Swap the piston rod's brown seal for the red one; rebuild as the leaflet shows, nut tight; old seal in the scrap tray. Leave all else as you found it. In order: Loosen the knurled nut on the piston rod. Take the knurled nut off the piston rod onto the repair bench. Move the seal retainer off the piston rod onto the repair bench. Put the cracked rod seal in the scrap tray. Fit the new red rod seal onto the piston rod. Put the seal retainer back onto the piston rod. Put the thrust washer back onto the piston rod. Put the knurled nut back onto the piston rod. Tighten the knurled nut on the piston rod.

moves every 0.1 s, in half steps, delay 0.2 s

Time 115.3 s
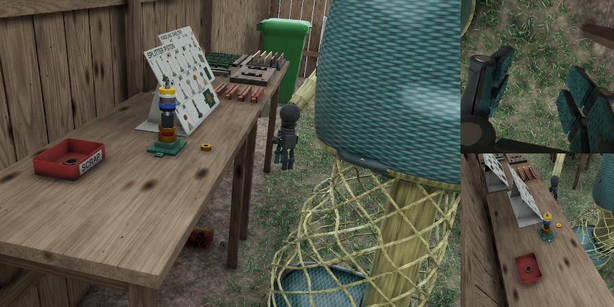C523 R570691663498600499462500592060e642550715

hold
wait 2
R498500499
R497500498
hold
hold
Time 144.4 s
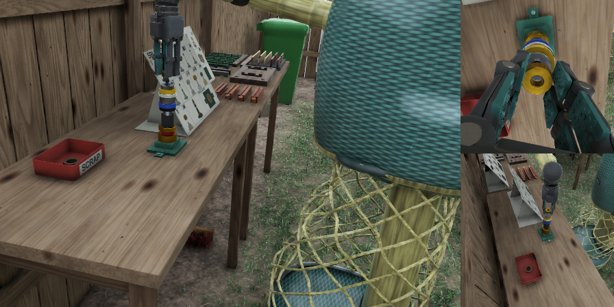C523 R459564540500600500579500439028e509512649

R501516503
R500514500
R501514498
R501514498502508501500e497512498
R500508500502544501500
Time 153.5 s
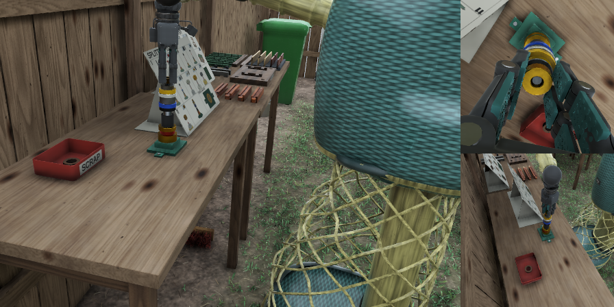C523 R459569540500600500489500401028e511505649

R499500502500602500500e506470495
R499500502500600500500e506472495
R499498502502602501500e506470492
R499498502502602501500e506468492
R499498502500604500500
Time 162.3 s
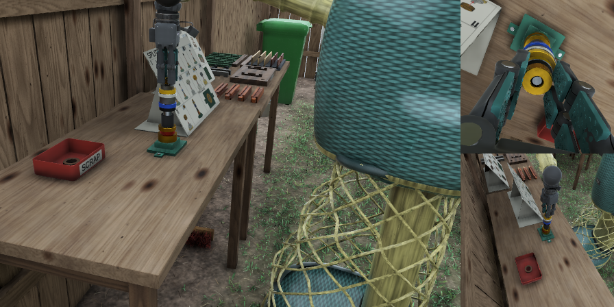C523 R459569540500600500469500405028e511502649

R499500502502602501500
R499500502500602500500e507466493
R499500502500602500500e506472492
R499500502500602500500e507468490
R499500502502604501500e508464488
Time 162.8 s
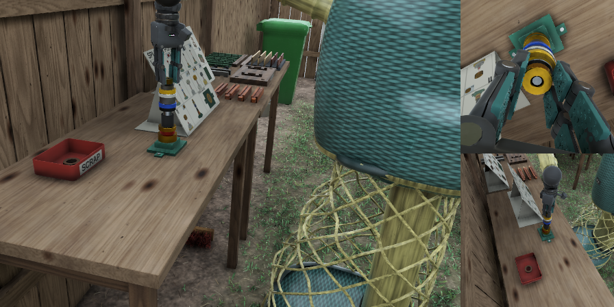C523 R459569540500600499407500462028e513494647

R501500503503606499500
R501500503500606500500e510460485
R501500503500606500500e510462485
R501500503500606500500e511458481
R502500501501606498500e512456479
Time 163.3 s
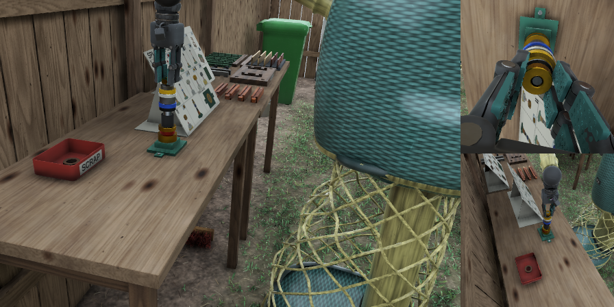C523 R459569540500600499418500557028e516484643

R502500501501606498500e513456477
R502498501500606500500e515452474
R502498501500606500500e515452471
R500498500500608500500
R500498500500608500500e518448464
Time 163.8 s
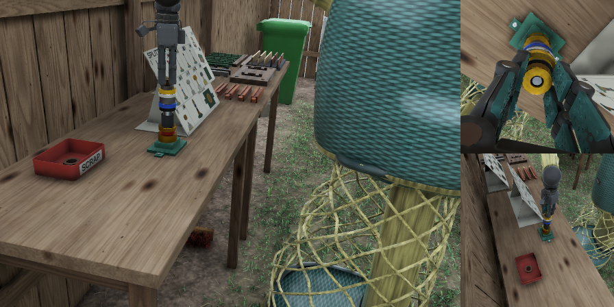C523 R459569540500600500505500600028e519471637

R500498500500608500500e518450464
R500498500500610500500e520446456
R500498500500612500500e522444450
R500498500500612500500e525444445
R501498498500612500500e526444438
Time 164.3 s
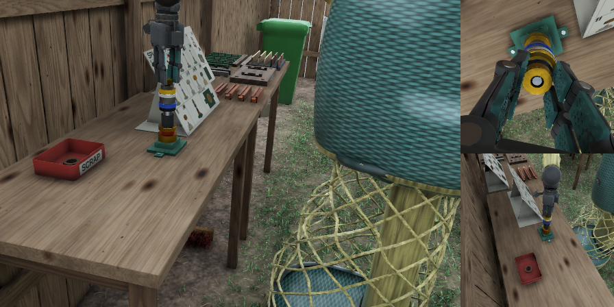C523 R459570540500600499589500546028e524457626

R500498500502604501500
R500498500502582501500e520460446
R498496499502564501500
R498496499500556500500e521466444
R499496497500544500513e528458427
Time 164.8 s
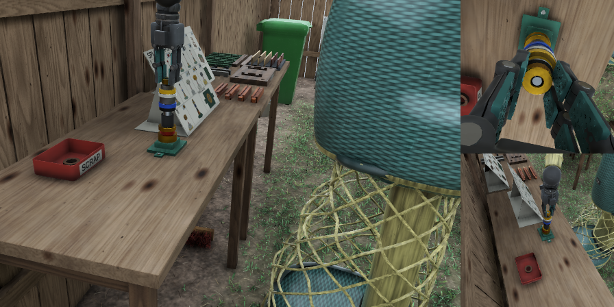C523 R459570540500600500590500457028e530445611

R499496497502522501500
R500496500502506501500
hold
hold
hold
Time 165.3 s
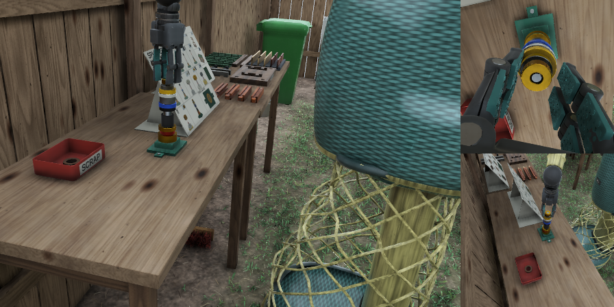C523 R459569540500600500576500435041e534439602

hold
hold
hold
hold
R501500498500452500500
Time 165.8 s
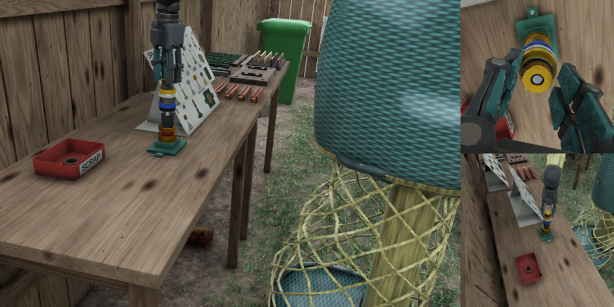C523 R459569540500600500576500435041e534439601

R500500500501404498500e473540569
R498502503501388498500
R499502502500388500500e471552575
R502500497500388500500
R501500498500386500500e472558566
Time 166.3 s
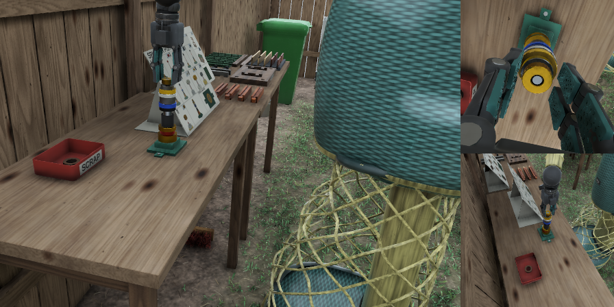C523 R459570540500600500600500509041e528449617

R499500502500386500500e473560561
R499502502500388500500e476558554
R500500500500390500500e478556546
R501500498501392498500e480554540
R500502500501392498500e482552534
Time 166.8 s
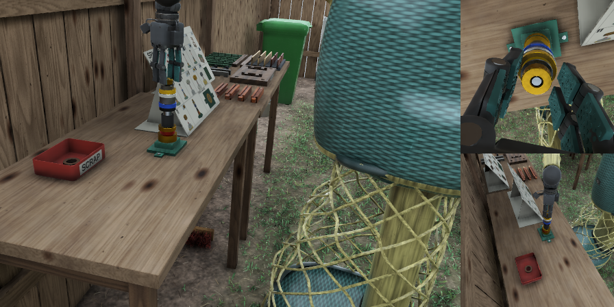C523 R459569540500600500549500587041e522464632

R500502500500394500500e484550530
R500500500500392500500e485548529
R503500499500392500500e485548526
R501502498500394500500e485546521
R500502500500396500500e488542518
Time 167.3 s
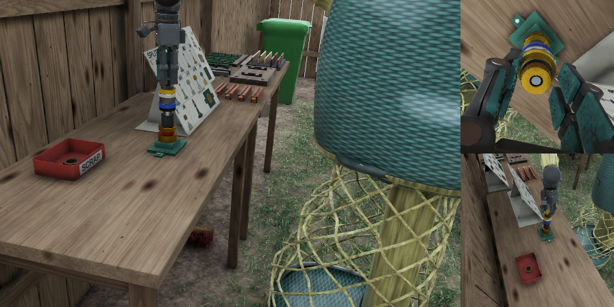C523 R459569540500600500450500587041e517478641

R500500500500396500500e489540517
R500500500500396500500e490540515
R501500498500398500500e491538513
R500500500500398500500e492534512
R500500500500396500500e492536512
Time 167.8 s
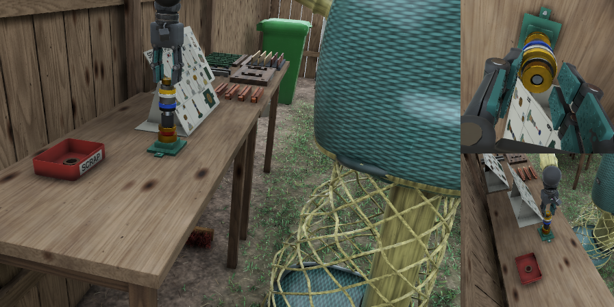C523 R459570540500600500400500505041e514490645

R500500500500396500500e492536512
R500502500500402500481e493532510
R500500500500438500500
R501500498500476500500
hold
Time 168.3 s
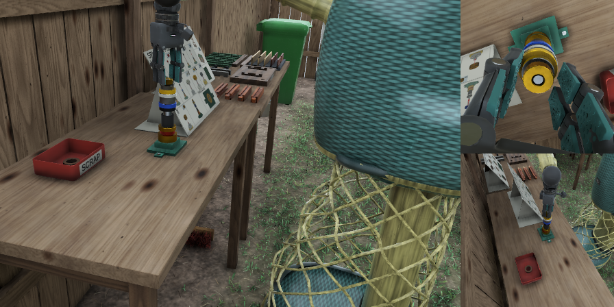C523 R459570540500600500438500422029e512498648

hold
hold
R500498500502544501490e502488497
R500498500500588500500
R500498500500604500500e508466491
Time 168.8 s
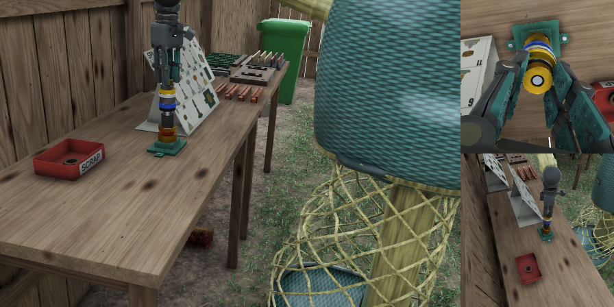C523 R459570540500600500430500429029e512497647

R500498500502604501500e507468490
R500498500502602501500
R500498500500602500500e508460484
R500498500500604500500e510462485
R498498499500604500500e510460482
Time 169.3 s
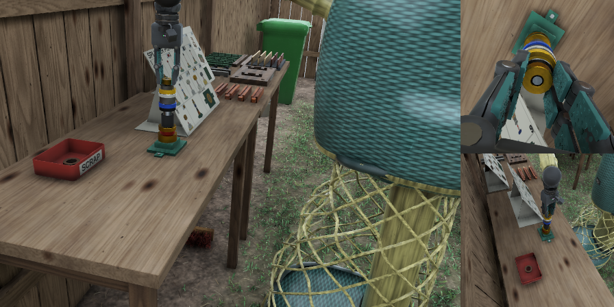C523 R459570540500600500404500529028e515487645

R498498499500604500500e511458481
R498498499502606501500e512456479
R498498499502606501500
R498498499500608500500e515450471
R498498499500610500500e516450470
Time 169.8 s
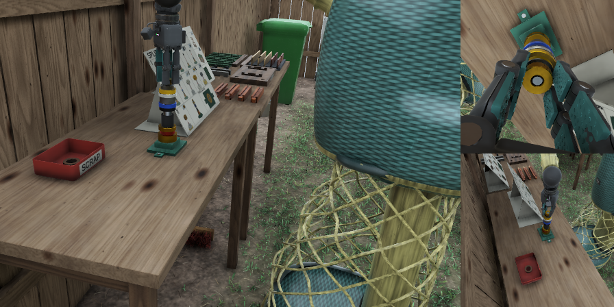C523 R459570540500600500463500593028e518476639

R497498501500608500500e517450468
R497498501502608501500e519448465
R498498499502610501500
R498498499502612501500e523442453
R498498499502612501500
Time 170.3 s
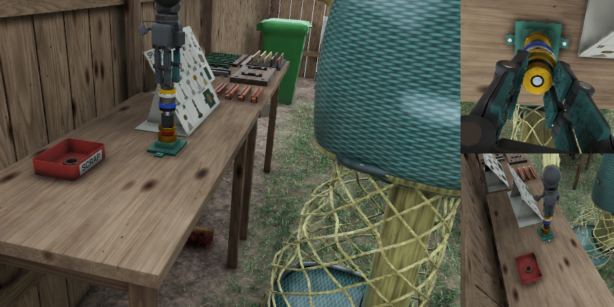C523 R459570540501600500562500579028e522462629

R498496499500612500500e526442440
R500496500500614500500e528444437
R500496500502614501500e528444430
R500496500502612501500
R500496500502606501513
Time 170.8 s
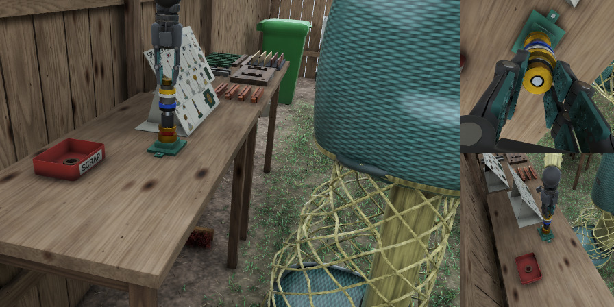C523 R459570540500600499596500473028e529447614

R498496499502570501500
R498496499502528501500
hold
hold
hold
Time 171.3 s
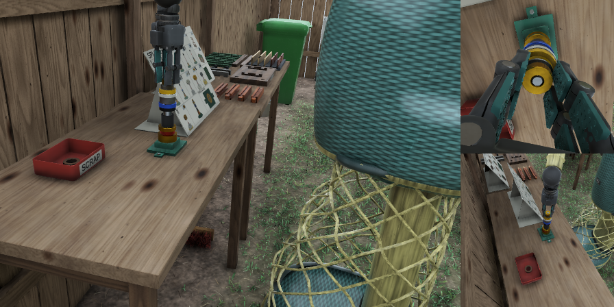C523 R459570540500600499576500435028e534440601

hold
hold
hold
hold
R503500499501452498500e486520539
R502500501501404498500
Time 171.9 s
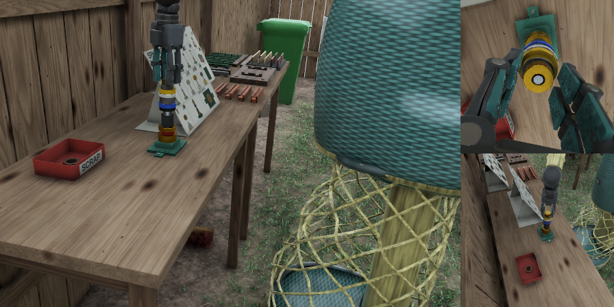C523 R459570540500600500579500439041e534439601

R498502503500388500500e470550579
R499500502500386500500
R501500498500388500500e472556570
R501500498500388500500
R500502500501386498500e474558560
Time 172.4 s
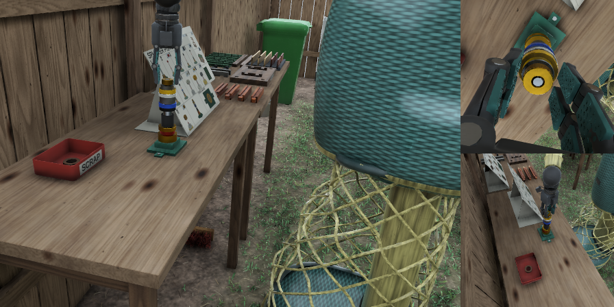C523 R459570540500600500592500540041e527452620

R500500500501386498500e476560554
R500500500500390500500e478556546
R500500500500392500500e482552541
R500500500500392500500e481552535
R500502500500392500500e483552532
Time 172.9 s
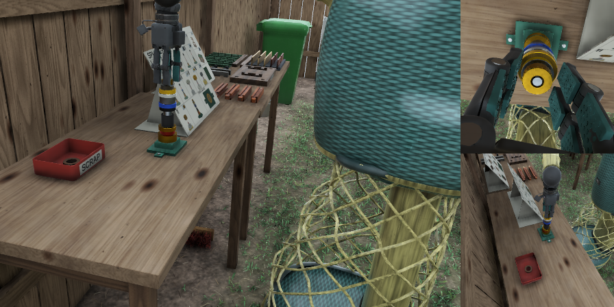C523 R459570540500600500520500598041e520467634

R500502500500392500500e485548529
R503502499500394500500e486546524
R501500498500394500500e487544523
R500500500502396501500e488544518
R500500500502398501500
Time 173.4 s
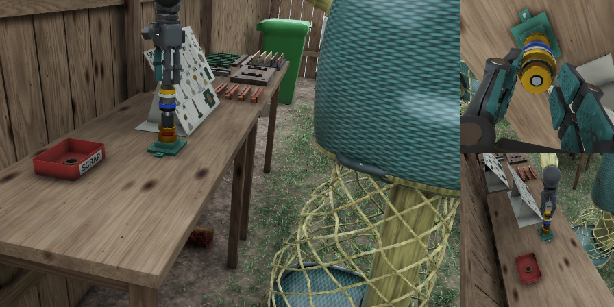C523 R459570540500600500420500560041e516481642

R501500498500398500500e488540514
R501500498501396498500
R500502500501396498500e489540512
R500500500500398500500
R500500500500398500500e492536512
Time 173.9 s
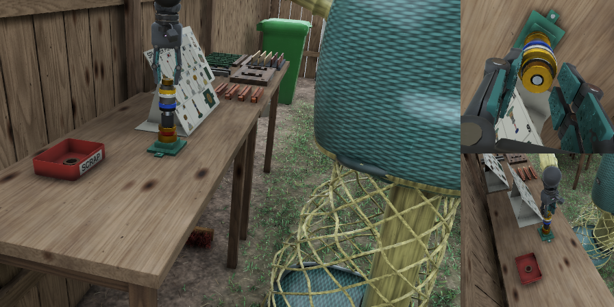C523 R459570540500600500403500476041e513491646

R500500500500402500481
R500502500500436500500e495522504
R500500500500476500500
hold
R500500500
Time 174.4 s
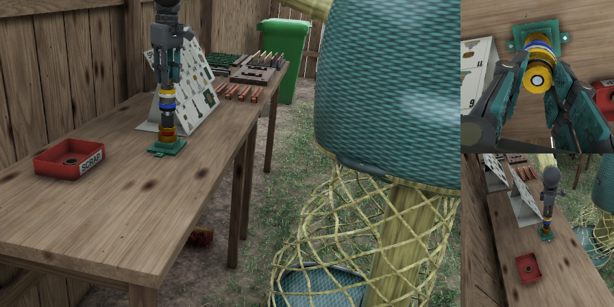C523 R459570540500600500440500420029e512498648

hold
R500500500500502500490
hold
R500500500500500500500
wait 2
R500500500500544500500e502488497
R500500500500588500500e506474495
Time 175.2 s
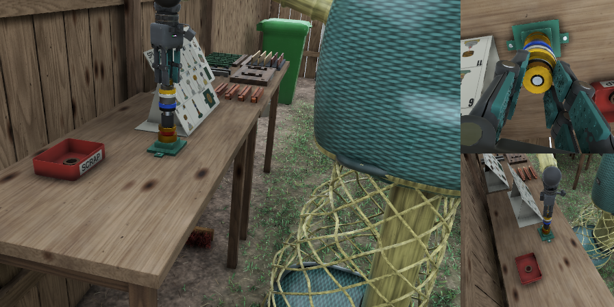C523 R459570540500600500439500421028e512498648

R500500500500602500500e508466491
R500500500500602500500e508464488
R500500500500602500500e508464488
R500500500502604501500e509462487
R498500499502604501500
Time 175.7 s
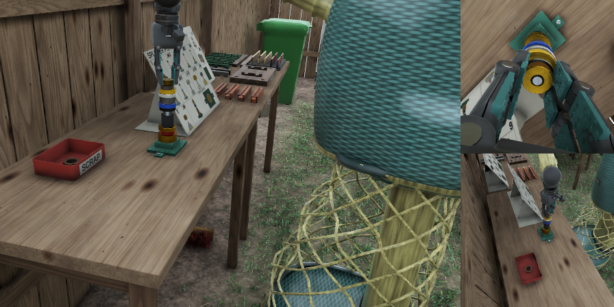C523 R459570540500600500401500489028e514489645

R498500499500604500500e510460482
R498500499500604500500e510462482
R498500499500604500500e512456479
R498500499500606500500e512454475
R498500499502610501500e514452473
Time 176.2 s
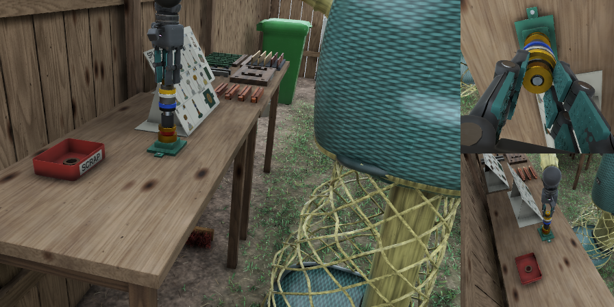C523 R459570540500600500445501583028e517478641

R498498499502608501500
R498498499500608500500e516448465
R498498499500608500500e518450464
R497498501500610500500e519446457
R498498499502612501500e521444451
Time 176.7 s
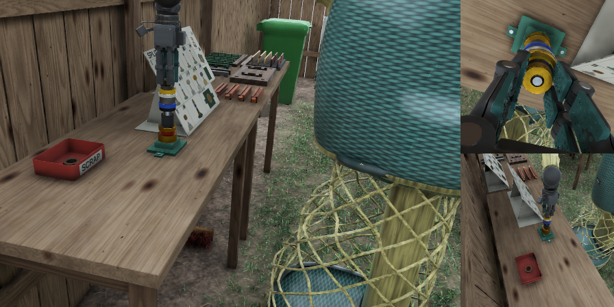C523 R459570540500600499543500590028e521465632

R498498499502612501500
R498498499500612500500e527442439
R498498499502614501500e527444436
R498498499502614501500
R498498499500612500500e529448425
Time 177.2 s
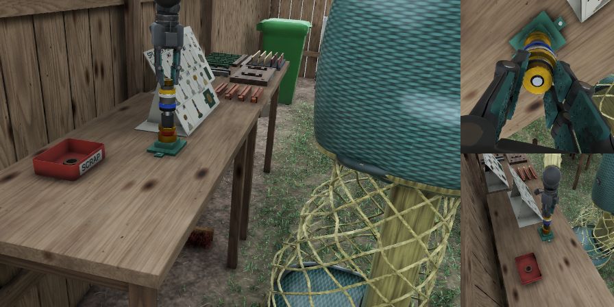C523 R459570540500600499599500515028e527450618

R498498499500606500513
R498496499502572501500
R498496499503528499500
hold
R501502503
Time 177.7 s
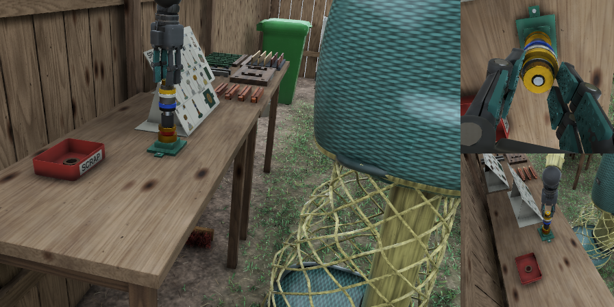C523 R459570540500600500576500435041e534440602

hold
hold
hold
hold
hold
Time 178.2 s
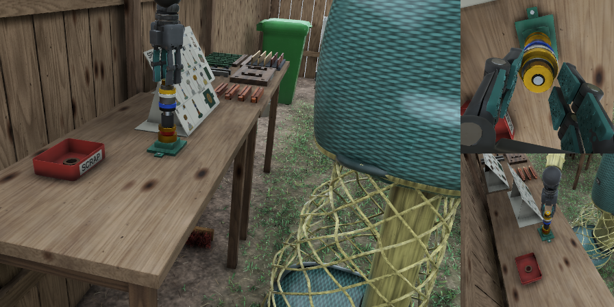C523 R459570540500600500576500435041e533440602

hold
R501500498500452500500
R500500500500404500500e477536566
R501502503500388500500
R501502503500388500500e471552575
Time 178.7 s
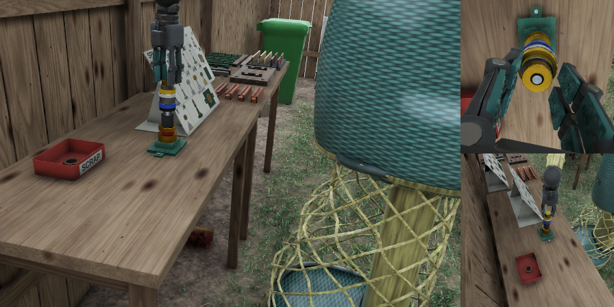C523 R459570540500600500594500467041e531444608

R501500498500386500500
R498500499500388500500e473556564
R500500500500388500500e474560560
R500502500501388498500e476560554
R500500500500388500500
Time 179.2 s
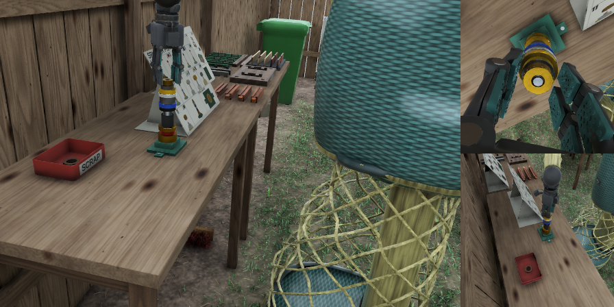C523 R459570540500600500567500575041e524458627

R501500498500390500500e480552540
R502500501500394500500e480554537
R500502500500394500500e483552532
R500502500500392500500e485550526
R501500498502392501500e484548523
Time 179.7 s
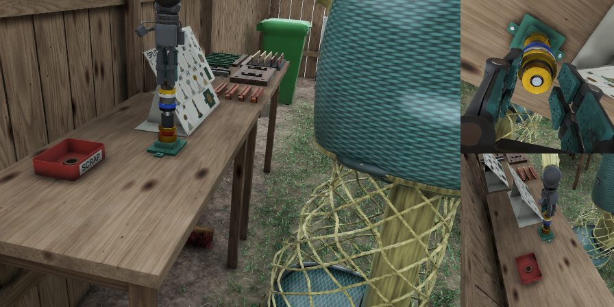C523 R459570540500600500479500598041e518473638

R501500498502394501500
R500502500501396498500e488542518
R500502500501396498500e488546518
R500500500500396500500e490542518
R501500498500398500500e491536513
